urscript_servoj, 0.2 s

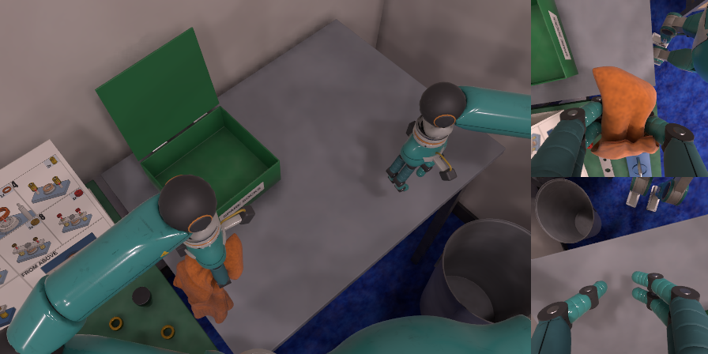R joints 118 66 -63 113 106 -100 -32, 453 -133 150, 0 2 -100, -32 95 2, 30, tips 0 -24 146, 12 23 147, -12 23 147. L joints 150 103 -74 131 -47 108 -95, 304 274 261, 3 0 -100, -96 -29 -3, 7, tips 0 18 146, 12 -6 147, -12 -7 147. Torso joints 356. Base. Camera 4 190 1042, 49 -3 -87, -17 -98 -6
servoj([2.0675, 1.1503, -1.0936, 1.9647, 1.8518, -1.7387, -0.5670]) # right
rq_move(194) # right
set_thumb([0.000, -0.024, 0.146]) # right
set_index([0.012, 0.023, 0.147]) # right
set_middle([-0.012, 0.023, 0.147]) # right
servoj([2.6267, 1.7960, -1.2998, 2.2918, -0.8207, 1.8813, -1.6645]) # left
rq_move(241) # left
set_thumb([0.000, 0.018, 0.146]) # left
set_index([0.012, -0.006, 0.147]) # left
set_middle([-0.012, -0.007, 0.147]) # left
set_torso([0.356])
set_base([0.000, 0.000, 0.0000])

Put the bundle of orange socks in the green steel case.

set_index([0.012, 0.024, 0.146]) # right
servoj([2.6111, 1.7829, -1.3000, 2.3420, -0.8225, 1.8330, -1.6236]) # left
rq_move(255) # left
set_thumb([0.000, 0.003, 0.141]) # left
set_index([0.012, 0.005, 0.143]) # left
set_middle([-0.012, 0.003, 0.142]) # left
